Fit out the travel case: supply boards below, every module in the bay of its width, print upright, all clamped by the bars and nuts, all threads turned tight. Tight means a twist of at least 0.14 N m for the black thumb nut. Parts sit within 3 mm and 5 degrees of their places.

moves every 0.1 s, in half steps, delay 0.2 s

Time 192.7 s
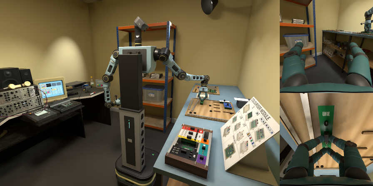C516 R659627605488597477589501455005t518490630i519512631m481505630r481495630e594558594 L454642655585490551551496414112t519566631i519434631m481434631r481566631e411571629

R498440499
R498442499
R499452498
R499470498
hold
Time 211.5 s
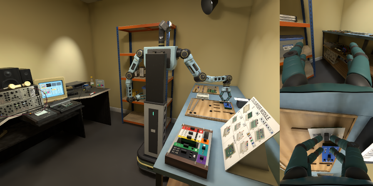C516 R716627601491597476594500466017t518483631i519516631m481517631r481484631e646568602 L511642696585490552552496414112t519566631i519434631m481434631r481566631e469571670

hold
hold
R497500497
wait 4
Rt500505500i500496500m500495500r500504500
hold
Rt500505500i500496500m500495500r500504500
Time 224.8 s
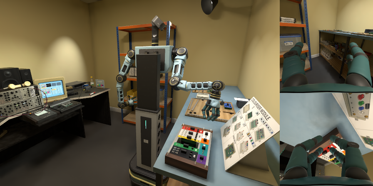C516 R617612474480596482552495414017t518483631i519516631m481516631r481483631e568566531 L491642651585490552551496414112t519566631i519434631m481434631r481566631e449571625

R609500617504376501500
R612502619502376501500
R612504620502376501500
R615504622502376501500
R616506626502376501500
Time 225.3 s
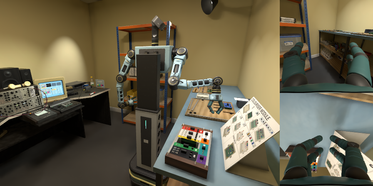C516 R640612497499596473599498488017t518483631i519516631m481516631r481483631e567565530 L491642651585490552551496414112t519566631i519434631m481434631r481566631e449571625

R616508628502374501500e562494468
R616510628502374499500
R614510628502374499500
R615510630500376500500
R613510631500376500500
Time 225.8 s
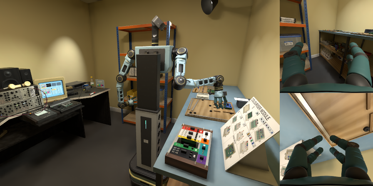C516 R667613526520597484564499577017t518483631i519516631m481516631r481483631e581564523 L491642651585490552551496414112t519566631i519434631m481434631r481566631e449571625

R611512631500376500500
R609512630502376499500
R606514628502376499500e634476521
R604512627502378499500e637474537
R601512624501380498500e636470556
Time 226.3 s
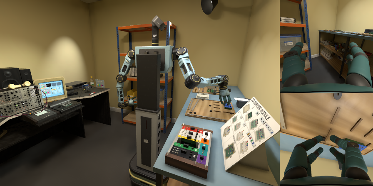C516 R691616554524597505479500598017t518483631i519516631m481516631r481483631e607559521 L491642651585490552551496414112t519566631i519434631m481434631r481566631e449571625

R597512616501386498500e632466571
R583510597501400498500
R568506574501420498500
R544502548499446498500
R523498525
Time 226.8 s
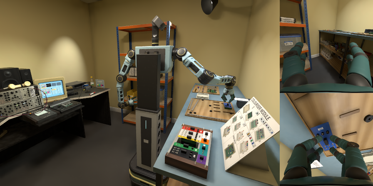C516 R710620578513597521416499554017t518483631i519516631m481516631r481483631e634553535 L492642651585491552551496414112t519566631i519434631m481434631r481566631e449571625

R508496508499488498500
hold
hold
hold
hold
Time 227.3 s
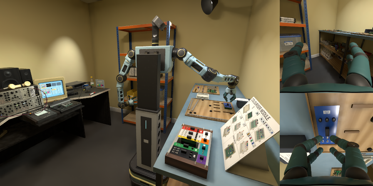C516 R713620581510597523410500543017t518483631i519516631m481516631r481483631e638551540 L491642651585490552551496414112t519566631i519434631m481434631r481566631e449571625

hold
hold
R496498499
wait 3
R499510502501500498500
R497522505
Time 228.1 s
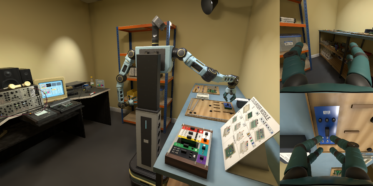C516 R713620581511597523410500543017t518483631i519516631m481516631r481483631e637551539 L491642651585490552551496414112t519566631i519434631m481434631r481566631e449571625

R498530507502498499500
R497530505
R499528502
R496524501
R496516501
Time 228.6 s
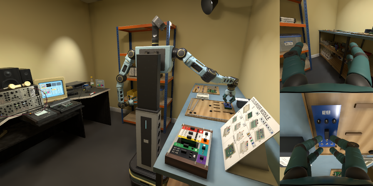C516 R713625582511597524409500542017t518483631i519516631m481516631r481483631e637553542 L491642651585490552551496414112t519566631i519434631m481434631r481566631e449571625

hold
hold
hold
Rt500504500i500496500m500496500r500504500
hold
Ri500495500m500496500
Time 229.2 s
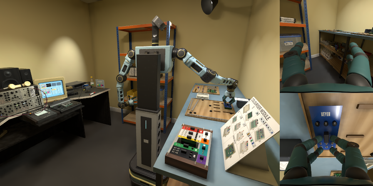C516 R712628582511597524409500542014t518485631i519515631m481515631r481485631e637554543 L491642651585490552551496414112t519566631i519434631m481434631r481566631e449571625

Rt500504500i500495500m500496500r500504500
Ri500501500m500496500r500504500
Rt500499500m500496500r500504500
Ri500501499m500496500r500504500
Rm500496500r500504500
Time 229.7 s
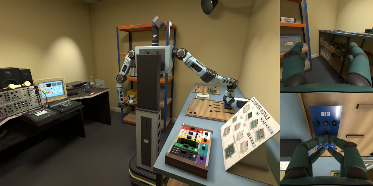C516 R712628582511597524409500542011t518487631i519514631m481509631r481490631e637554543 L491642651585490552551496414112t519566631i519434631m481434631r481566631e449571625

Rm500496500r500504500
Rm500498500r500502500
Rt500508497i500487495m500488494r500511494
Rt500504500i500496500m500497500r500503500
Rt501500500i500499500m500498499r500502499
Rt500508497i500487495m500485493r500515493
Rt500517491i500474485m500473483r500527483
Rt500521488i500469480m500468477r500532477
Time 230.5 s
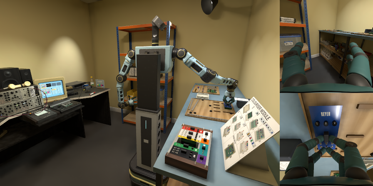C516 R712628582511597524409500542007t519488630i519512630m481505631r481494631e637554543 L491642651585490552551496414112t519566631i519434631m481434631r481566631e449571625

R499496498t500520489i500470481r500531478
R499484498i500470481r500531478
R498470499
R498462501
R498460499
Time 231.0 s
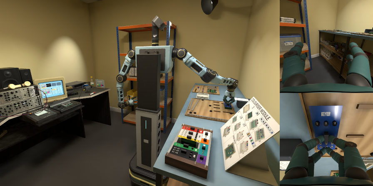C516 R712625582511597524409500542005t519489630i519511630m481505630r481495630e637553542 L492642651585490552551496414112t519566631i519434631m481434631r481566631e449571625

R498472499
hold
R498494501
R498496501
hold
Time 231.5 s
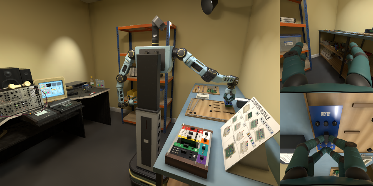C516 R712621582511597524409500542005t519489630i519511630m481505630r481495630e637552540 L491642651585490552551496414112t519566631i519434631m481434631r481566631e449571625

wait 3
B494504500
B485511500
B473519500
B464525500
B456531500
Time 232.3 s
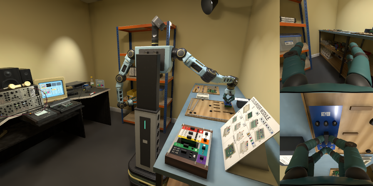C516 R705622578510597523409500542005t519489630i519511630m481505630r481495630e631552536 L484642647585491552551496414112t519566631i519434631m481434631r481566631e443571622

B450535500
B447537500
B447537500
B450535500
B455532500
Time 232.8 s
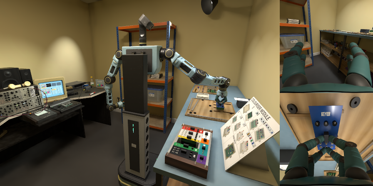C516 R679621563511597524409500542005t519489630i519511630m481505630r481495630e604552521 L458642632585490552551496414112t519566631i519434631m481434631r481566631e415571606

B461527500
B470521500
B481513500
Rt500519490i501469480
hold
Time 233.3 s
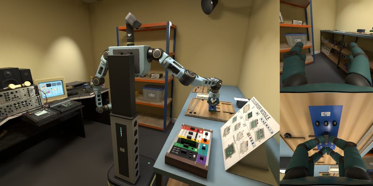C516 R658620551511596524409500542005t519489630i519511630m481505630r481495630e584552510 L437642621585490552551496414112t519566631i519434631m481434631r481566631e396571595

hold
hold
hold
hold
hold
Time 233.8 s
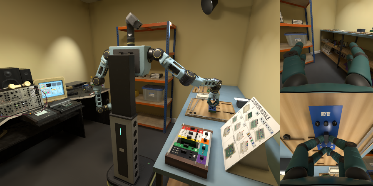C516 R659621552511597524409500542005t519489630i519511630m481505630r481495630e584552510 L439642622585491552551496414112t519566631i519434631m481434631r481566631e396571595

hold
hold
hold
hold
hold
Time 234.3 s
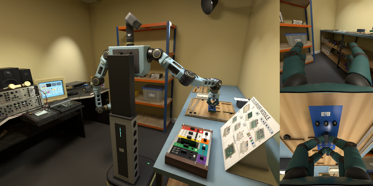C516 R659621552511597524409500542005t519489630i519511630m481505630r481495630e584552510 L438642621585491552551496414112t519566631i519434631m481434631r481566631e396571595

R486492481500518500500
R475490461500540500500
R457484433500570500500
R442480410500594500500
R433474392500610500500
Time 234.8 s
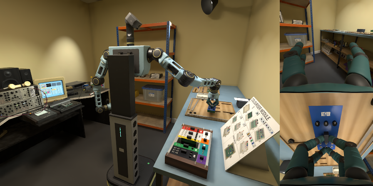C516 R656620547515597521419500559005t519489630i519511630m481505630r481495630e579553504 L438642621585491552551496414112t519566631i519434631m481434631r481566631e396571595

R428472381500620500500e390528441
R425474378500622500500e387530459
R420476377500624500500
R418478375501624502500
R414480376501626502500
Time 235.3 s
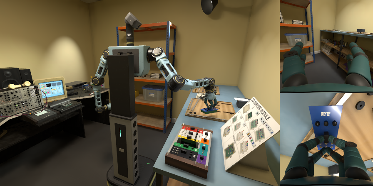C516 R641615522526596503490499600005t519489630i519511630m481505630r481495630e556558491 L438642621585490552551496414112t519566631i519434631m481434631r481566631e396571595

R412480377500626500500
R409482380500624500500t500519491i501469480
R407484381498624501500i501469480
R403486384499624502500i501469480
R403486388499626502500i501469479
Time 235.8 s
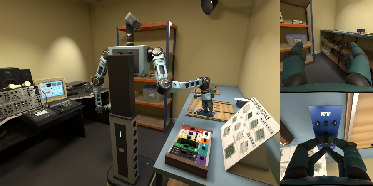C516 R622610495520596483573497569005t519489630i519511630m481505630r481495630e537563492 L438642621585490552551496414112t519566631i519434631m481434631r481566631e396571595

R401488390501626502500i501469479
R402490392500626500500i501469479
R402492394500624500500i501469479
R401496399499624502500i501469479
R402498402499624502500i501469479
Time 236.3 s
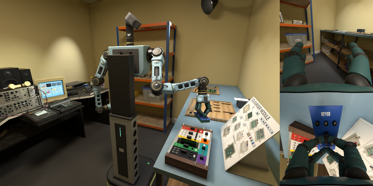C516 R599607469497597475597497475005t519489630i519511630m481505630r481495630e528566497 L438642621585490552551496414112t519566631i519434631m481434631r481566631e396571595

R405502406499624502500i501469479
R408504407499624502500i501469479
R410506409499624502500i501469479
R411506411498624501500i502469479
R413506412498624501500i502469479
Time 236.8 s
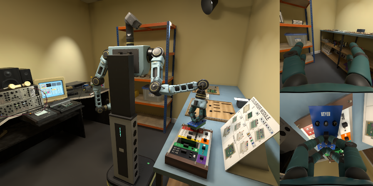C516 R579607448477597488539498408005t519489630i519511630m481505630r481495630e530568499 L438642621585490552551496414112t519566631i519434631m481434631r481566631e396571595

R420508414500622500500i502469479
R429514422501610502500i502469480
R443520435501594502500i502469480
R462532459498564501500i502469479
R480540479498536501500i502469479
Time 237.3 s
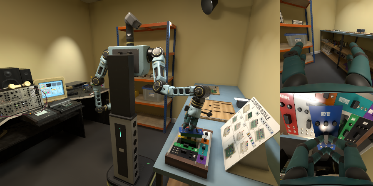C516 R563610431475596509460498408005t519489630i519511630m481505630r481495630e537563492 L438642621585490551551496414112t519566631i519434631m481434631r481566631e396571595

R493534496i502469479
R499520502498504501500i502469479
Ri502469480
Ri502469479
Ri502469479
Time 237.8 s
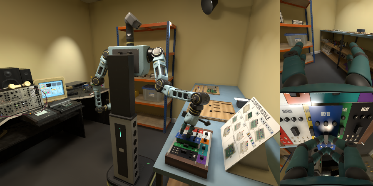C516 R561615429476597510451497413005t519489630i519511630m481505630r481495630e538562491 L438642621585490552551496414112t519566631i519434631m481434631r481566631e396571595

Ri502469479
Ri502469479
Ri502469479
R501498504i502469479
Ri502469479
R501498504i502469479
Ri502469479
Ri502469479
Ri502469479
Ri502469479
R501500502i502469479
R500502500499498498500i502469479
R502506499i502469479
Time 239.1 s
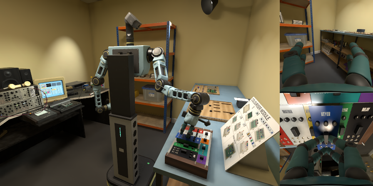C516 R562615429476597510451497413005t519489630i519510630m481505630r481495630e538562491 L438642621585490552551496414112t519566631i519434631m481434631r481566631e396571595

R500508500i502469479
R501510502498500499500i502469479
R501510502i502469479
R501512504i502469479
R501512502i502469479
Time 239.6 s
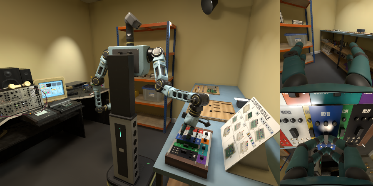C516 R562618429477597510451497413005t519489630i519510630m481505630r481495630e538562491 L438642621585490552551496414112t519566631i519434631m481434631r481566631e396571595

R501512502i502469479
R502514501i502469479
R504514501i502469479
R504514501i502469479
R504512501i502469479
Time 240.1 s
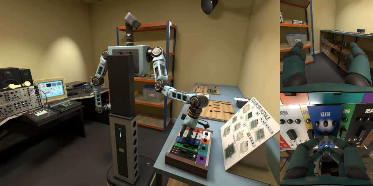C516 R561620429477597509451497413005t519489630i519511630m481505630r481495630e539563491 L438642621585490552551496414112t519566631i519434631m481434631r481566631e396571595

R502510501i502469479
R501506502i502469479
R501504502i502469479
R501504502i502469479
Ri502469479
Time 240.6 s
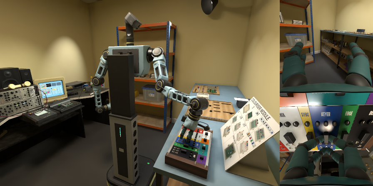C516 R562623429477597509451497413005t519489630i519511630m481505630r481495630e539562491 L438642621585490552551496414112t519566631i519434631m481434631r481566631e396571595

Ri502469479
Ri502469479
Ri502469479
Ri502469479
Rt500514494i502475486m500475485r500524485
Rt500505498i501491496m500491496r500509496
R501498502t500499500i500501500m500501500r500499500
Rt500497500i500503500m500503500r500497500
Rt500496500i500504500m500504500r500496500
hold
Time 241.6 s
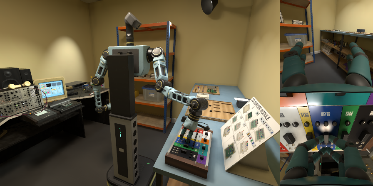C516 R562623429477597509451497413009t519488630i519513630m481506631r481493631e539563491 L438642621585490552551496414112t519566631i519434631m481434631r481566631e396571595

Rm500503500r500497500
Ri500500501m500507500r500494500
Rt500500501i500500501m500507500r500494500
R501490502m500505500
R501474502
